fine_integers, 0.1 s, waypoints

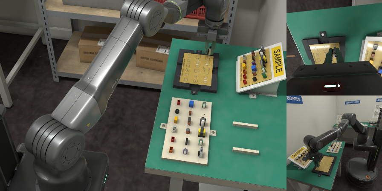R 471 618 42, 0 0 -100, 100 -4 0, 11. Base. Camera 374 -618 960, -9 72 -69, 99 14 1
47131,61770,4222,-22601,-21809,17,1126,0,0,0

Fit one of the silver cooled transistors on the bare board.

47098,61756,2345,-22629,-21844,-78,734,11,2,-1
